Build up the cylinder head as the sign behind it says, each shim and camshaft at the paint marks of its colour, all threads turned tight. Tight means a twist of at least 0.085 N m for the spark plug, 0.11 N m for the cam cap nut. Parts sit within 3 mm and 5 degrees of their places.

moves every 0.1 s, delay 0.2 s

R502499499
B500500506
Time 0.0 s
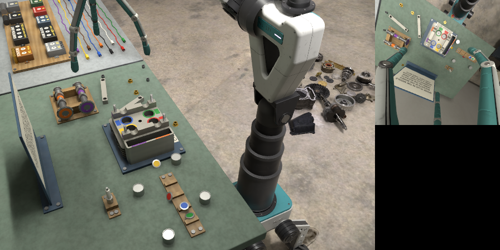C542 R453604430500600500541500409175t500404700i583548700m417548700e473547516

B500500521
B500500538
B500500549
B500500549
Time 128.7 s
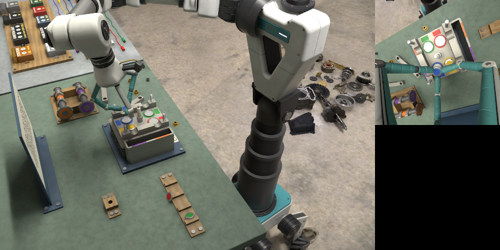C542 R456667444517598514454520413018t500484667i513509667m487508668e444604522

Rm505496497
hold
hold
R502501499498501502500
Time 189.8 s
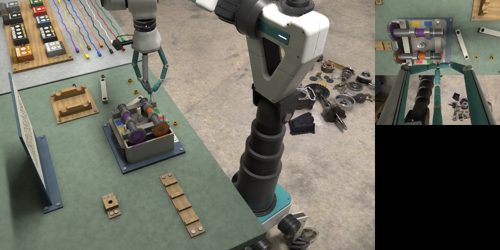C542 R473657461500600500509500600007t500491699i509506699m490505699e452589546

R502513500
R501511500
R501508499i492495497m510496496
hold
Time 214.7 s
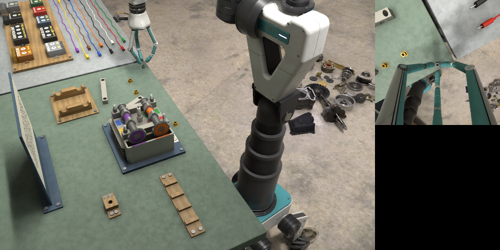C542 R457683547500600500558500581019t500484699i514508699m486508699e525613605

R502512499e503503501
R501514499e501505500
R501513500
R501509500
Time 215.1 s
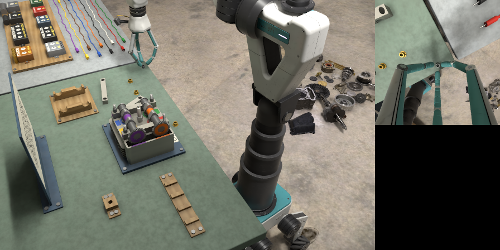C542 R458687547500600500558500581021t500483699i515509699m485509699e525613605

R501504499
hold
hold
hold
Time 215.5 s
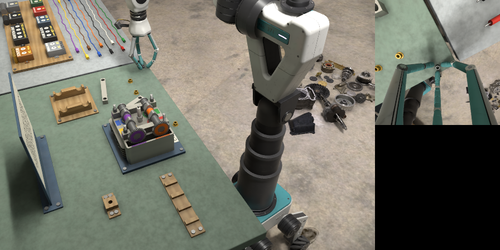C542 R458690547500600500558500581021t500483699i515509699m485509699e525614605

Rt500504500i496498500m503498500
hold
Rt500504500i496498500
Rt500504500i496498500m503498500
Rt500504500i496498500
Rt500504500i496497500m503498500
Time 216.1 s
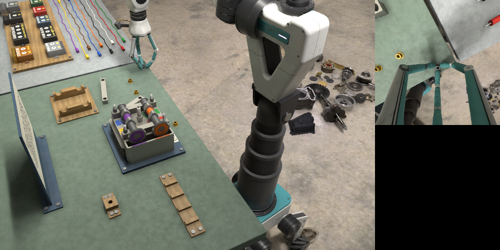C542 R458690547500600500558500581014t500487699i511507699m488507699e525614605

Rt500501500i498498500m501499500
Rt500504498i494496497m507496497
Rt500506498i492495496m509495497
Rt500507498i491495496m509495497
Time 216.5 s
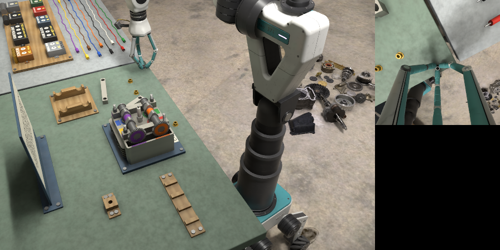C542 R458690547500600500558500581010t500490700i509506700m489506699e525614605

R501492497t500507498
R503481493
R506471481500499501500
R510467466500498500500
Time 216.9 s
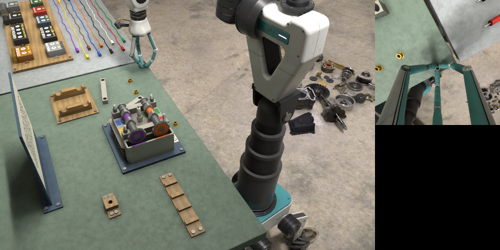C542 R458689547500600500558500581008t500491699i508505699m490506699e524614605

R512467453500497500500e468499494
R514471445e457499489
R516474441500497500500e450500485
R517477439500497500500
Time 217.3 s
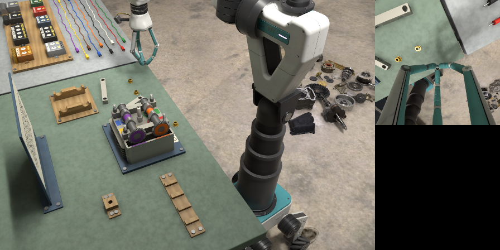C542 R460679535500600500556500583008t500491699i508505699m490506699e518612604

R517477438500497500500
R517479438500497499500
R516479438500497499500
R517479438500497499500
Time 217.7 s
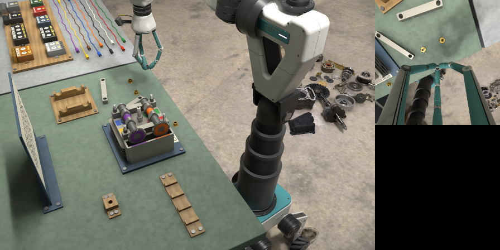C542 R465671515499600500554500584008t500491699i508505699m490506699e499611598

R517479438499497500500
R518479438499497500500
R518479439499497500500
R518479439500497500500
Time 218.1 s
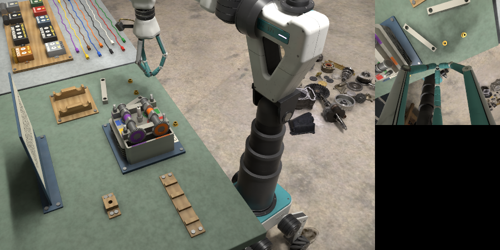C542 R470664494500600500551500586008t500491699i508505699m490506699e475607582

R518478439500496500500
R517478439e464480434
R518479439499497500500e472478435
R517480438499497500500e478478434
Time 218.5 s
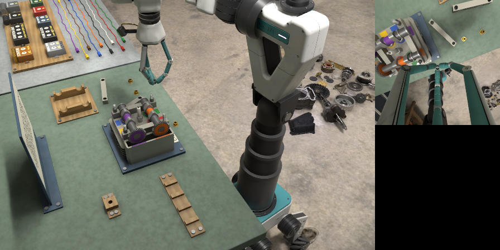C542 R475658475500600501548500588008t500491699i508505699m490506699e456603559

R518483438499497500500
R517488438500497500500
R515497447500497500500
R512510461
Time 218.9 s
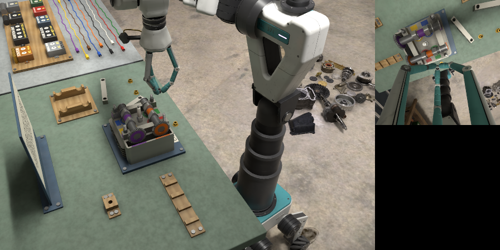C542 R481651452500600500544500590008t500491699i508505699m490506699e447595534

R508516477499499500500
hold
R502505497
hold
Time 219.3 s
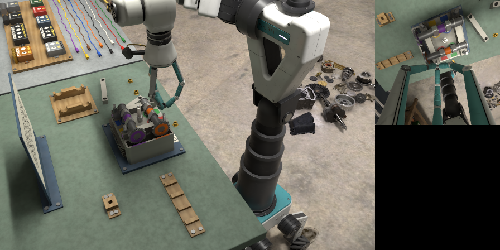C542 R484654439500600501542499591008t500491699i508505699m490506699e444594516

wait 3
R502499500
R503499500
hold
hold
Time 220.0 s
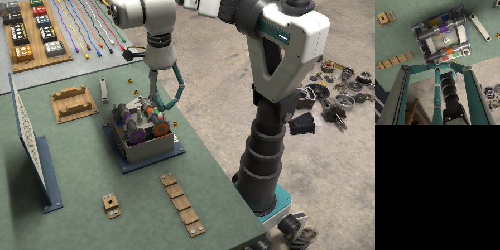C542 R484655439500600500542500591008t500491699i508505699m490506699e444595516

R502499500
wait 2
R500501500
R500504500
R500508500
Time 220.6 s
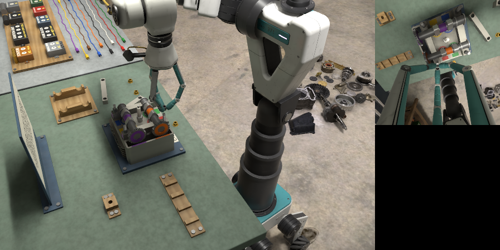C542 R484655439500600500542500591008t500491699i508505699m490506699e444595516

R501511500i492496498m509495497
R501514500
R501515500
R501514500
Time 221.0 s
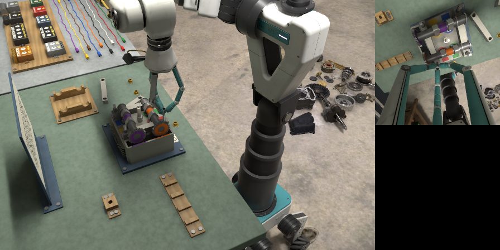C542 R484657439500600500542500591008t500491699i508505699m490506699e444596516

R502512500
hold
hold
hold
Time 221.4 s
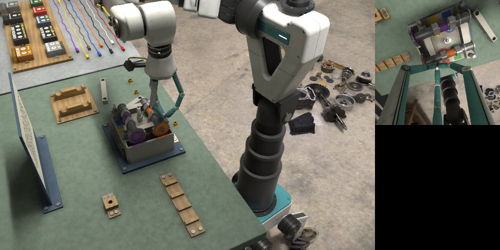C542 R484662439500600500542500591008t500491699i508505700m490506699e443599517

hold
Rt500505498i494497497m507496497
Rt500502499i498499499m502499499
Rt500499500i501500500m499500500
Rt500499500i501501500m499501500
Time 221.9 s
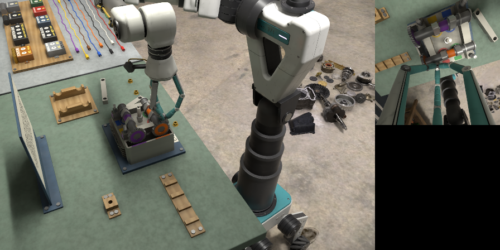C542 R484663439500600500542500591008t500490699i508505700m490506699e443599517

Rt500498500i502501500m498501500
Rt500498500i502502500m498502500
Rt500496500i504502500m497502500
Ri504502500m499501500
hold
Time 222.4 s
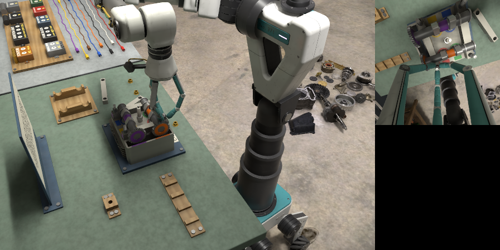C542 R484663439500600500542500591013t500488699i510507700m487507699e443599517

Rt500499500
R501497499
R501486500e501492505
R499474502e502487507
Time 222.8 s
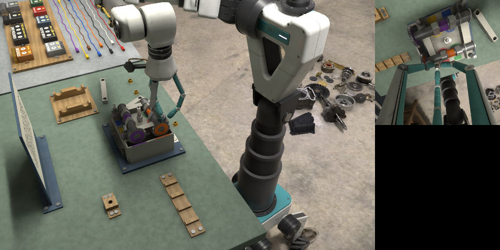C542 R484663439500600500542500591019t500485699i514509700m486508699e443599517

R491465512500501500500e503485520
R481464523500503500500
R471475535500505500500
R465489542500506500500
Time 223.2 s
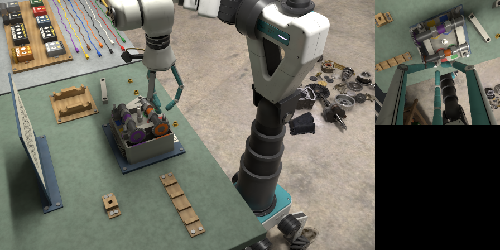C542 R482655441500600500542500591019t500484699i514509700m486508699e444595518

R463504545500507500500
R463515545500507500500
R464523543501507500500
R465529541501507501500e521517554
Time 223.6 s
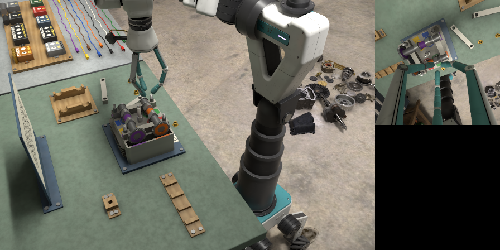C542 R470652455501600499549500587019t500484699i514509700m486508699e447596536

R467534538501507501500
R470538536500507501500
R473542533500507501500
R476544529500507501500
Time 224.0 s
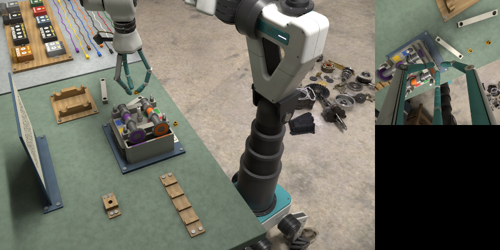C542 R458662469500600500556500583019t500484699i514509700m486508699e454603554

R483542522
R490536514501504500500
R496523506
R499511502500501500500
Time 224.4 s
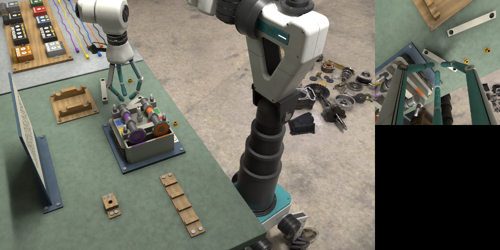C542 R450677478500600500562500579019t500484699i514509700m486508699e460608566

hold
hold
hold
hold
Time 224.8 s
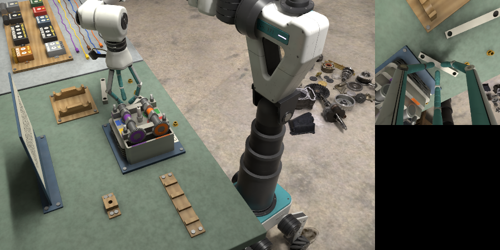C542 R449682480501600500563500578019t500484699i514509700m486508699e461610567

hold
Rt500488500i507503500m493504500
Rt500481503
Rt500478504i506503500
Rt500478502
Rt500477501
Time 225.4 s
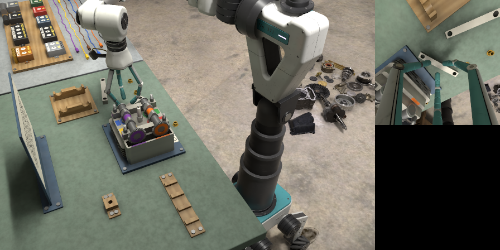C542 R449682480501600500563500578038t500469701i520511700m480511699e461610567

Rt500477500
Rt500477499
Rt500481497
Rt500485497
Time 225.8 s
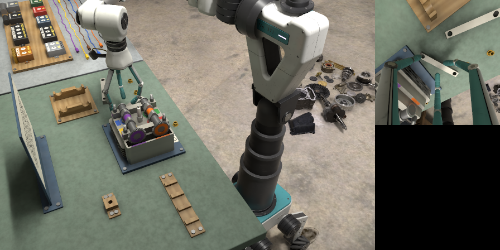C542 R449682480501600500563500578060t500440703i521512700m479512699e461610567

Rt500492498
hold
hold
R501501499
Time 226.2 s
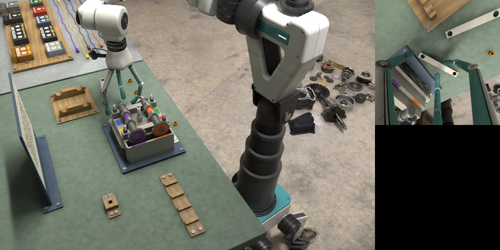C542 R449682480501600500563500578072t500422700i521512700m479512699e461610567

R501504498
R501510498
R502515499
R502517500
R502515500
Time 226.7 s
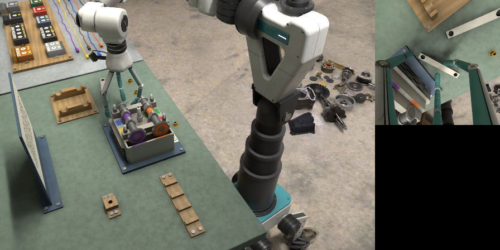C542 R449684479501600500563500578072t500421700i521512700m479512699e461610567

R501509500
hold
R502501500
hold
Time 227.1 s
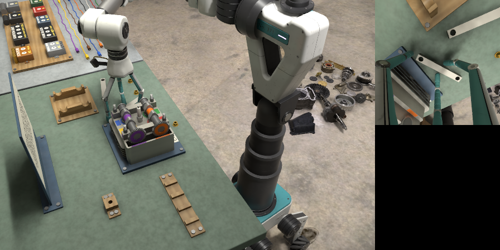C542 R449689479501600500563500578072t500421700i521512700m479512699e461612567

hold
hold
Rt500510500i484491496m517490495
Ri482490495
Rt500509500i483491495m516491496
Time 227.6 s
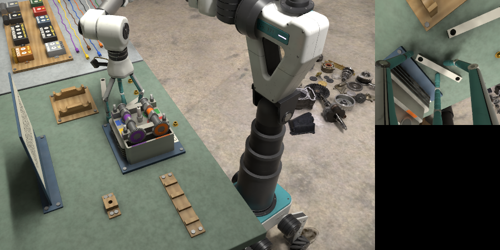C542 R449689479501600500563500578071t500422700i521512700m480512699e461612567

Rt500504500i481492493m517493495
Rt500506500m518494494
Rt500508500
Rt500511499i482495493
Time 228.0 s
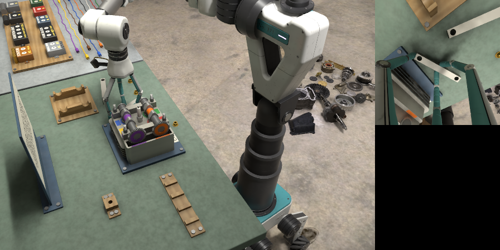C542 R449689479501600500563500578052t500430700i513504698m487504698e461612567

Rt500513499
Rt500514500
hold
hold
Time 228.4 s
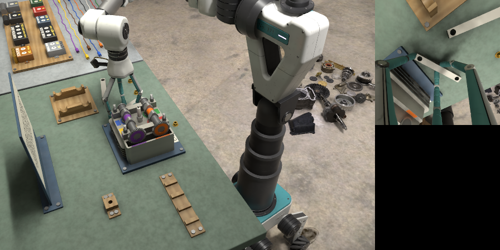C542 R449689479501600500563500578050t500432698i513506698m488505698e461612567

R502487498
R502474496
R505459490500504501500e496488494
R507450484500509501500e492485488
R510447477500514500500e488484481
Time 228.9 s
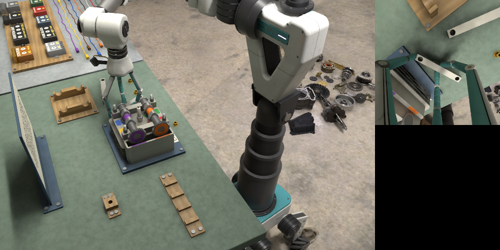C542 R449686479501600500563500578050t500434698i513507698m488505698e461611566

R512447472500518500500e485484475
R514448468501520500500e482484468
R515450465501521500500e482481464
R516454462501521500500
